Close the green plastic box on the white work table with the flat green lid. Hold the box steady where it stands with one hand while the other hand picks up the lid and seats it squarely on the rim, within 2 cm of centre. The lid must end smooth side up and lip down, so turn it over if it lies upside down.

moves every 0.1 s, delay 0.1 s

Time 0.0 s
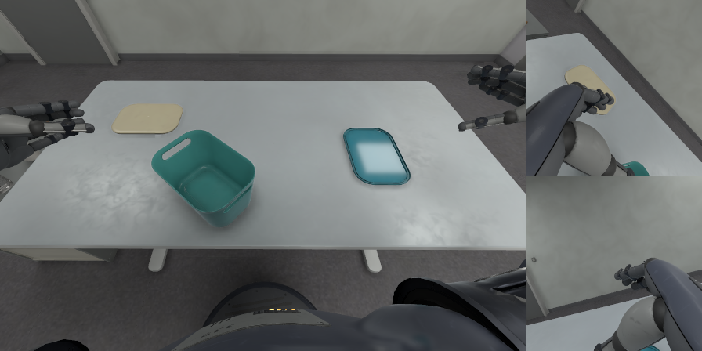C555 R598559338421536550534459584096t515488623i521606624m504606625r487607622l472604602e607615249 L421559324572531562568481429096t515512623i521394624m504394625r487393622l472396602e378601231

hold
R500498500 L500498500
R500494500e500495500 L500494500e500495500
R500489500e499489500 L500490500e501489499
R500485500e499484499 L500485500e501484499
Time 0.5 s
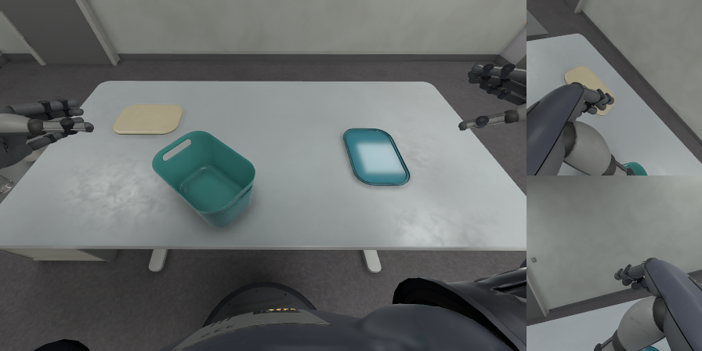C555 R598559338421536550534459584096t515488623i521606624m504606625r487607622l472604602e607616250 L421558324572531562568481429096t515512623i521394624m504394625r487393622l472396602e377601231

R500480500e500481500 L500480500e500480500
R500476500e502477501 L500475500e498476502
R500473500e503476502 L500473500e497474503
R500476499e502477501 L500476500e498477501
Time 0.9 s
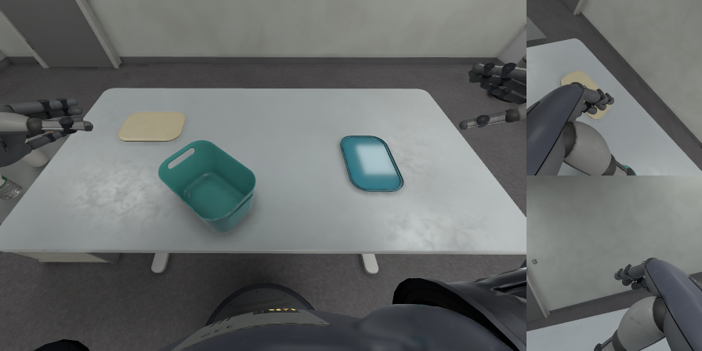C555 R598558339421536550534459584096t515488623i521606624m504606625r487607622l472604602e607616250 L421557324572531562568481429096t515512623i521394624m504394625r487393622l472396602e377601231

R500479499e500479500 L500479499e500479500
R500480500e500480499 L500480499e500480500
R500481500e500480500 L500481500e501481500
R500480500e500480500 L500480500e500480500
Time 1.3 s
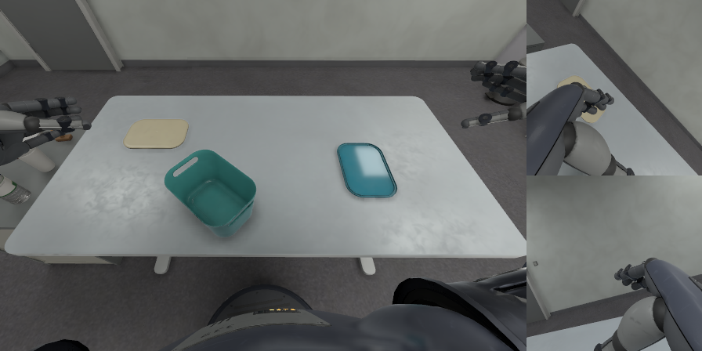C555 R598557338421536550534459584096t515488623i521606624m504606625r487607622l472604602e608616250 L421557324572531562568481429096t515512623i521394624m504394625r487393622l472396602e376600232

R500479500e500480500 L500479500e500479500
R500480500e499480500 L500480500e500480500
R500480500e500480500 L500480500e500480500
R500481500e499480500 L500481500e501481500
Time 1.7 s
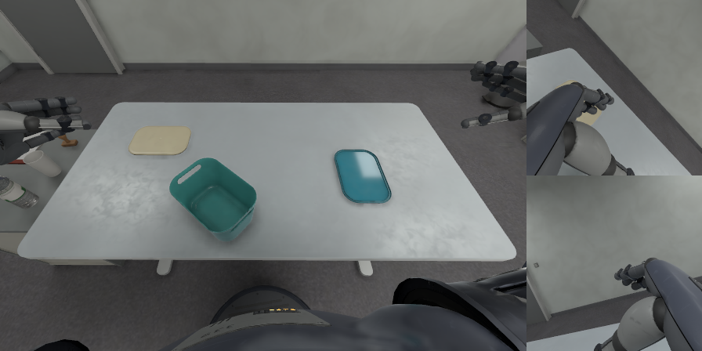C555 R598557338421536550534459584096t515488623i521606624m504606625r487607622l472604602e608616250 L421557324572531562568481429096t515512623i521394624m504394625r487393622l472396602e376600232

R500480500e499480500 L500480500e501481499
R500479500e500479500 L500479500e500479500
R500479500e500479500 L500479500e500479500
R500480500e500480499 L500480500e500480500
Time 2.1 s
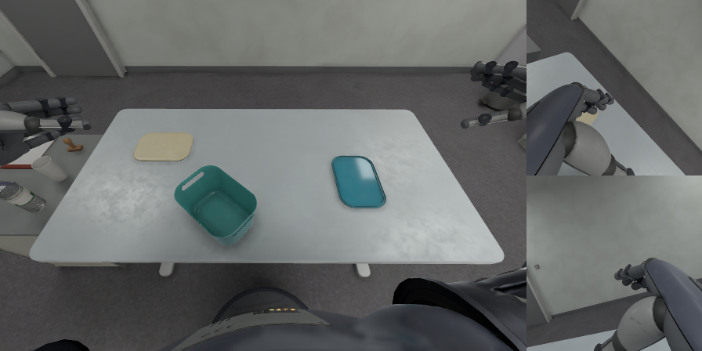C555 R598557338421536550534459584096t515488623i521606624m504606625r487607622l472604602e608616250 L421557324572531562568481429096t515512623i521394624m504394625r487393622l472396602e376601232

R500481500e499480499 L500481500e501481499
R500479500e500479500 L500479500e500479500
R500479500e500479500 L500479500e500479500
R500482500e498481499 L500482500e502482498
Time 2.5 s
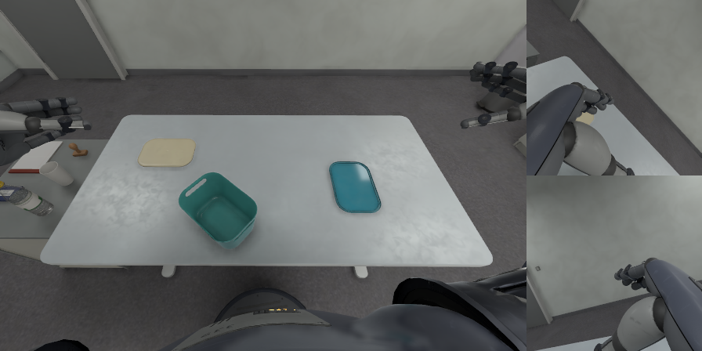C555 R598557338421536550534459584096t515488623i521606624m504606625r487607622l472604602e608615250 L421557324572531562568481429096t515512623i521394624m504394625r487393622l472396602e377600231

R500488500e496485498 L500488500e504487496
R500493500e497492499 L500493500e503493497
hold
L500499500
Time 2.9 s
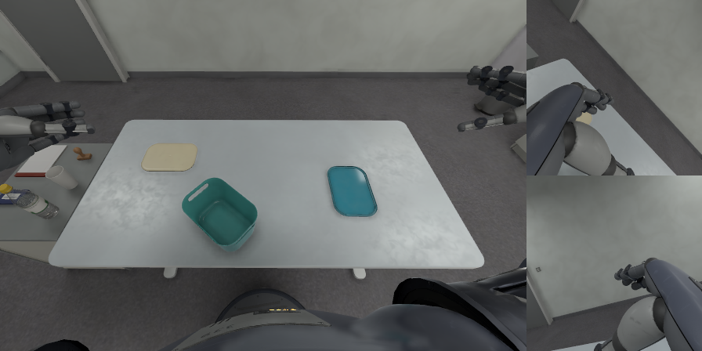C555 R598559339421536550534459584096t515488623i521606624m504606625r487607622l472604602e606616249 L421559324572531562568481429096t515512623i521394624m504394625r487393622l472396602e378601230

hold
hold
hold
Rt504502501i500502499
Rt531521502i501510496m500507499r500502499
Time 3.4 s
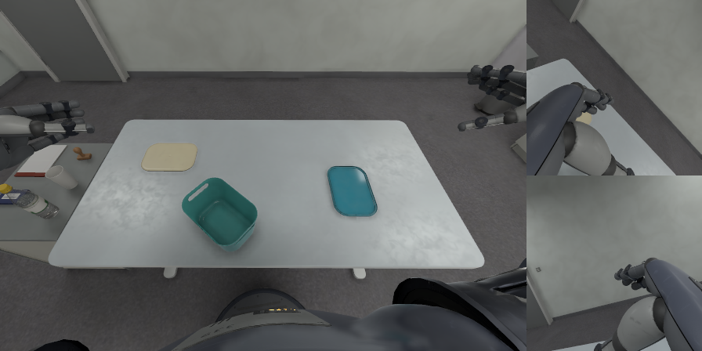C555 R598559339421536550534459584096t515488623i521606624m504606625r487607622l472604602e607615250 L421559324572531562568481429096t515512623i521394624m504394625r487393622l472396602e378601231

Rt555551491i503526485m500518496r499512496l498504498
Rt555578471i505533477m500531489r497520491l494509493
Rt520589454i505528477m500537480r496532480l490515487
Rt490568460i503518483m501524485r496524482l490515485
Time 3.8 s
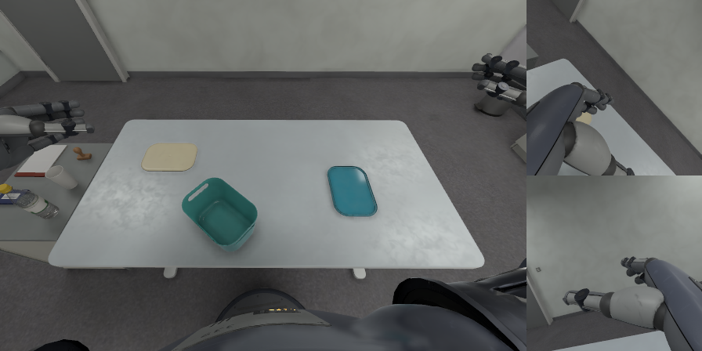C555 R598559339421536550534459584068t578548607i525632609m504631619r486622615l469609599e607615250 L421559324572531562568481429096t515512623i521394624m504394625r487393622l472396602e378601230

Rt479538477i501508491m501512490
Rt485515492m500506494r499506493
Rt492506497i500501499
Rt495503498i500501499 Lt504498501i500498499
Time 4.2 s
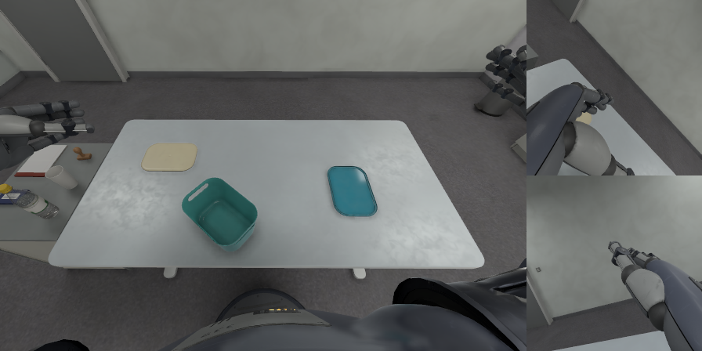C555 R598559339421536550534459584030t560601576i526641601m504652604r482643599l461620589e607615250 L421559324572531562568481429096t515512623i521394624m504394625r487393622l472396602e378601230

Rt497502499m500501499 Lt531479502i501490496m500493499r500498499
Ri500501498r500501500 Lt555449491i503474485m500482496r499488496l498496498
Lt555422471i505467477m500468489r497480491l494491493
Lt520411454i505472477m500463480r496468480l490485487
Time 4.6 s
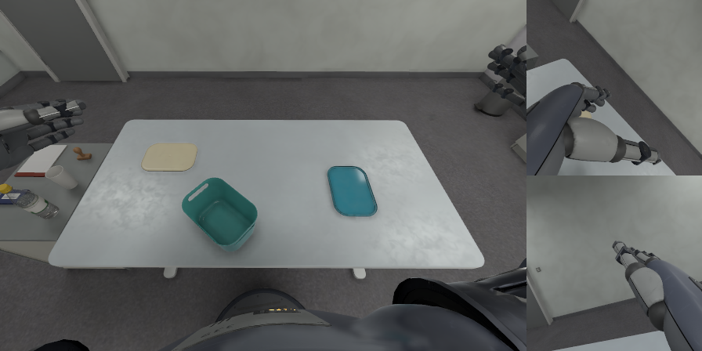C555 R598559339421536550534459584028t556604575i526641600m504653602r482645597l460620589e607615250 L421559324572531562568481429086t559481622i523378617m504381623r487386619l471394601e378601230

Rt501500500i500501499 Lt490432460i503482483m500476485r496476482l490485485
Ri500501499 Lt479462478i501492491m500489491
Lt485486493m501494494r499494493
Ri500501498 Lt491494498i500499499
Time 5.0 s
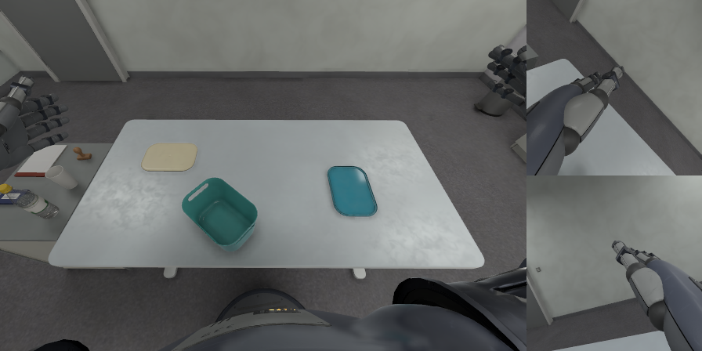C555 R598559339421536550534459584029t557603574i526641600m504653602r482645597l460620589e607615250 L421559324572531562568481429031t563401577i526359600m504351606r483358600l461381590e378601231

R500507501499500498500t499500500i501502497 L500500503502502502500t494497499i500499499
R500521505498501495500 L499500509505507505500t497498498m500499499
R501536509497503492500 L498501516509512509500i500499498
R501549512496504489500i500501499 L498502522513517512500
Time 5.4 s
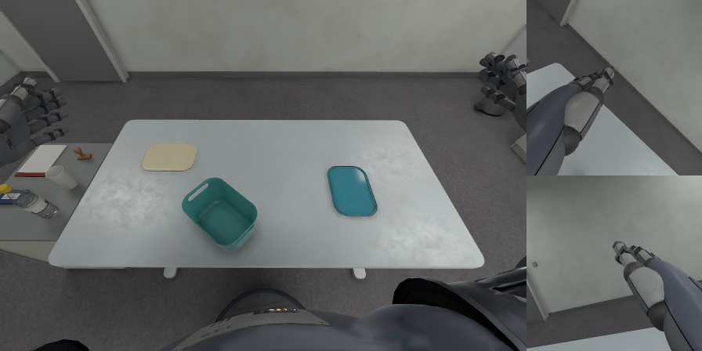C555 R598565340424541550533459585029t556604574i527643597m504653602r482645597l460620589e606616249 L421559327575532558564488424029t555396575i526358599m505347602r482355597l460380589e378601231

R500557512495504488500 L498505523515519514500
R498560510494504487500 L498510521515519514500i500499499
R495560508494504487500 L498515518515519514500i500499499
R493560507494504487500 L498520515516520515500e509510513
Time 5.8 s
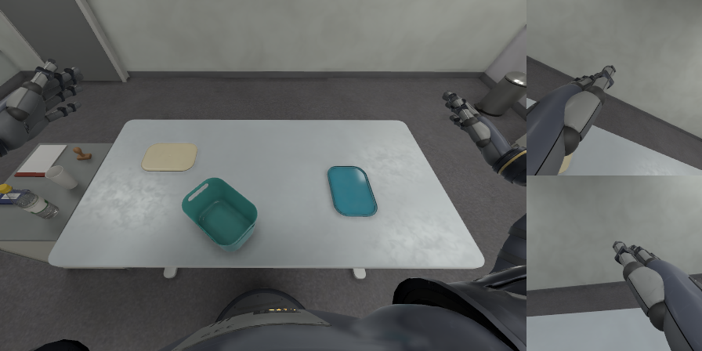C555 R598591345436558550531460586030t556604574i527644597m504653602r482645597l460620589e599621242 L420562336583537542539517409028t556396574i526359601m505347602r483355597l460380589e379602233

R492560505495505486500 L499525512516520515500i500499498e513514516
R490560502495505486500 L499529510516519515500i501498497e515515518
R487559499494504486500 L498534508516519515500
R484559496494504486500 L498539505515520515500
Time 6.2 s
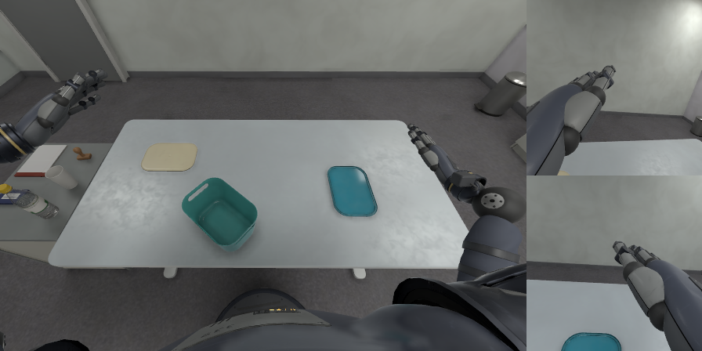C555 R595618346452573548528461587030t556604574i527644597m504653602r482645597l460620588e589625234 L420574340584547527504544410029t556396574i527358598m505347602r483355597l460380589e383607239

R482558493494505485500 L498544503515520515500i500499499
R480557490493506484500e479501476 L497547501516520515500
R478555485492506483500e489495472 L496551500516520515500
R476553479492506481500e485494472 L495554499516519516500
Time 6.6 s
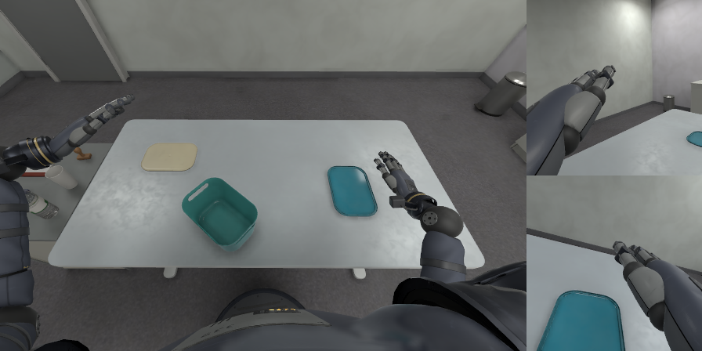C555 R588644343474587543526464589030t556604574i527644597m504653602r482645597l460620588e578627225 L418594341578560515468560427030t556396574i527356597m505347602r483355597l460380589e389611247

R476551477492506481500e474497477 L494556498515519516500
R478550479493505481500e467500484 L492560497515520515500
R484546487494504485500e474502494 L490563496515520515500
R493540500496502492500e493504505 L490564496515519515500
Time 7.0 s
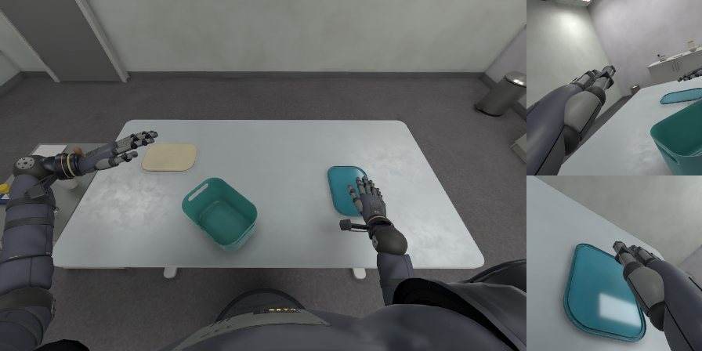C555 R578667333502594534524466591030t556604574i527644597m504653602r482645597l460621588e568626215 L415620340567574509436563456030t556396574i527356597m505347602r483355597l460380588e392611255

R501533509498501497500l500502497e507504513 L492564496515518515500
R504526510e512503513 L494564495514518514500
R503517507e510502509 L497558496512515512500
R502508503e505501504 L504549498507509507500
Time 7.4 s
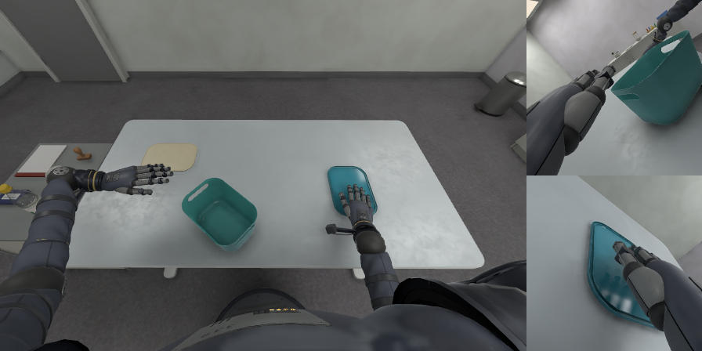C555 R578680336507595531524468592030t556604574i527644597m504653602r482645597l461620588e568627219 L411649337553584509416554489030t556396574i527356597m505347602r483355597l460380588e394609263

Re501500501 L510538500503504504500
L511527501
L509518500
L505508500
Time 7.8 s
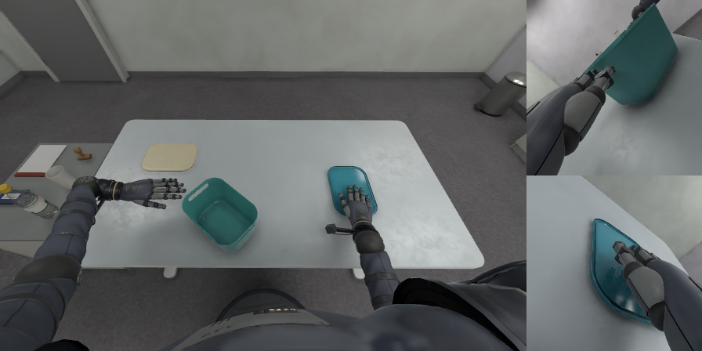C555 R579681336507595531524468591030t556604574i527644597m504653602r482645597l461620588e569628220 L415664338549586510413550496030t556396574i527356597m505347602r482355597l460379588e399610269

Ll500498497
hold
hold
R500501501500500499500
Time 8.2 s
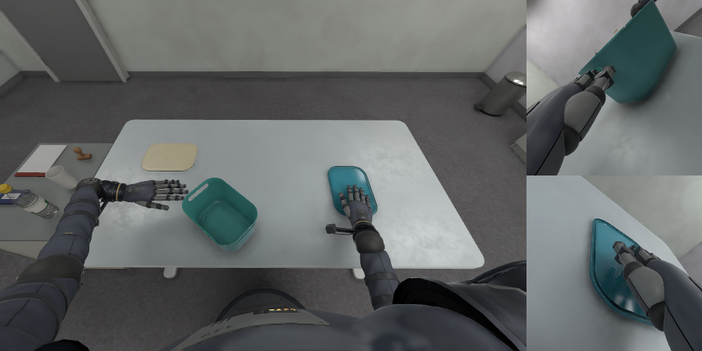C555 R579681337507595531524468591030t556604574i527644597m504653602r482645597l461620588e569628220 L416665338549586510413550496030t556396574i527356597m505347602r482355597l461380588e400610269

R500503501e501501502 L500500500
R499505502500500498500e503501502
R499505502
R500505502500500499500
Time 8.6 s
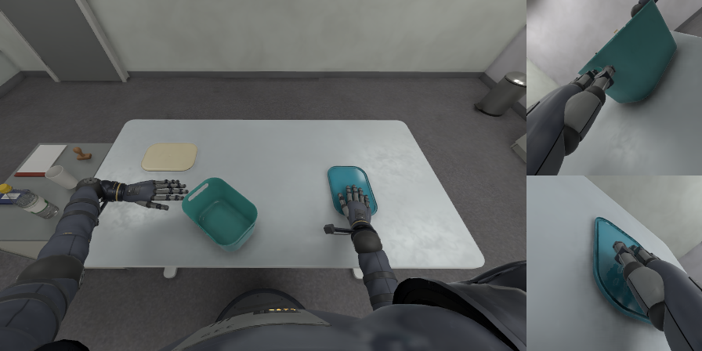C555 R578682337509594531523467592030t556604574i527644597m504653602r482645597l461620588e569628221 L416665338549586510413550496030t556396574i527356597m505347602r482355597l461380588e400610269

R500505501500500499500
R500505500
R500505500
R500505500
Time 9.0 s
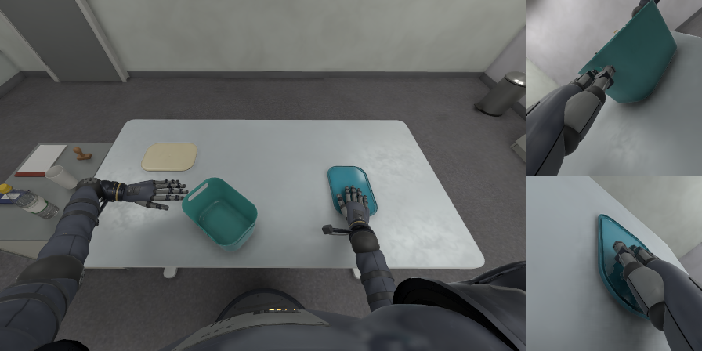C555 R578685338510594531523467592030t556604574i527644597m504653602r482645597l461621588e568628222 L416665338549586510413550496030t556396574i527356597m505347602r482355597l461380588e400610269

R500504500
R500504500
R500505500
R500505500499500500500
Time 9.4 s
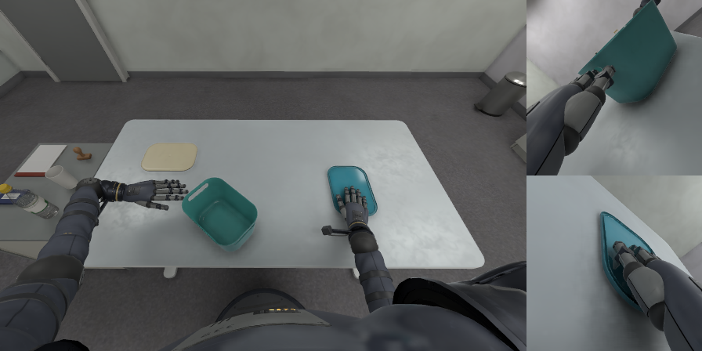C555 R578686338510594532523467591031t556604574i527644596m504655600r482645597l461621588e568629223 L416665338549586510413550496030t556396574i527356597m505347602r482355597l461380588e400610269

R500506499m500498502r500500499
R500507499m500497503
R500500500500500500500r500499501
R500499500499500500500
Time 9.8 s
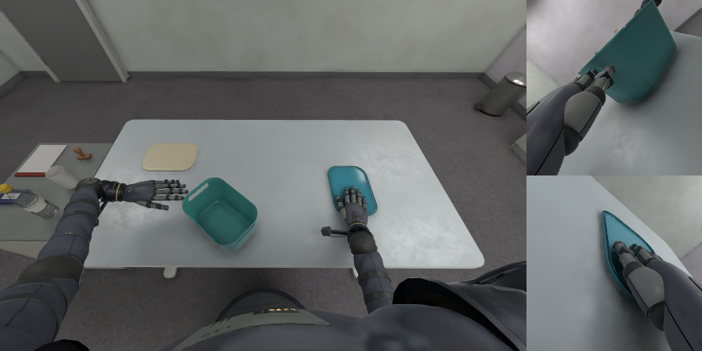C555 R578687338511594533523465591032t556604574i527645595m504655599r482646595l461621587e567629223 L416665338549586510413550496030t556396574i527356597m505347602r482355597l461379588e400610269

Ri500498502m501497504r500499502l499502497
Ri500498502m501497504
Ri500498502
Ri500498502m500497504l500502497
R500501499498500501500i500498502
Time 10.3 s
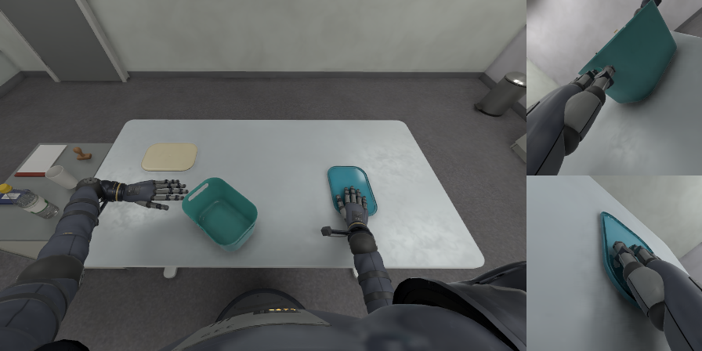C555 R578686338511594533523465591030t556604574i527644596m504654601r482645597l460621588e566629223 L416665338549586510413550496030t556396574i527356597m505347602r482355597l461379588e400610269

R502501490m500496504 L504501502501500500500
R504502480i500498502m501497503 L508502505502500501500
R507503469i500498503m500497504 L512502507
R508503462 L514502507502500502500
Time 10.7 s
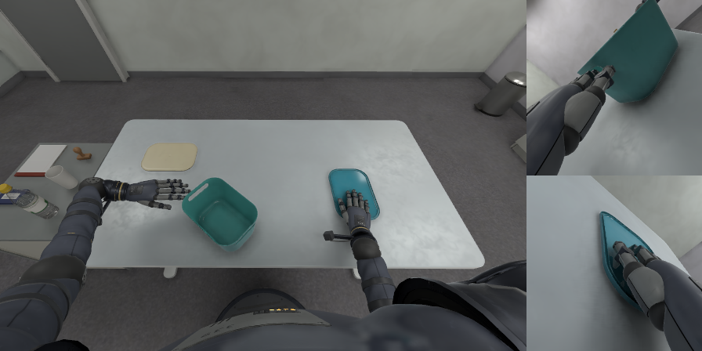C555 R580686332511594532523466591030t556604574i527643597m505654601r482645598l461621588e567627219 L418665339549587512413549497030t556396574i527356597m505347602r482355597l461379588e400611269

R509503459m500496504 L513501505
R509503459 L510501503
R508503458i499498502m500497503 L509500502
R509503458i499499501m500496504 L509500501
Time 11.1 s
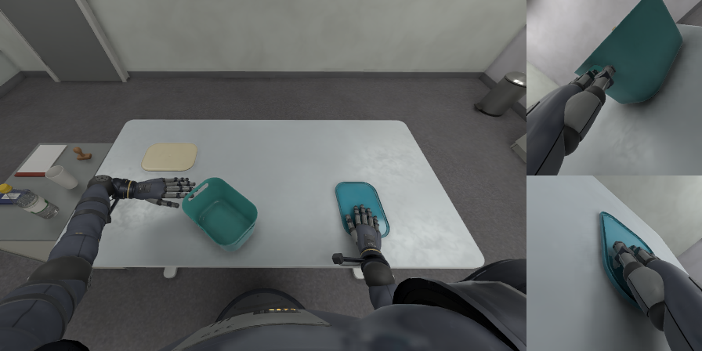C555 R583686316511594533523466591030t556604574i527643597m505654601r482645598l461621588e567621205 L423666341547587513412548498030t556396574i527356597m505347602r482355597l461379588e403612269

R509503459 L507500501
R509503459i499498502 L506500501
R509503458 L504501500
R508503459r500501499 L502503500
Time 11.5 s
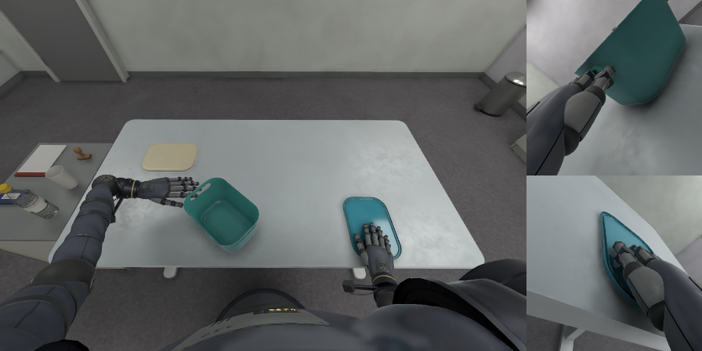C555 R587686298511594533523466591030t556604574i527644597m505654601r482645597l461621588e566612193 L426666341547587513412548498030t556396574i527356597m505347602r482355597l461379588e404613268

R508503464m500496505 L500503500
R506502472i500498502r500499500 L500503500
R504497483m500495505r500499500
R502490493m500495505r500499500 Li501502502l499498497
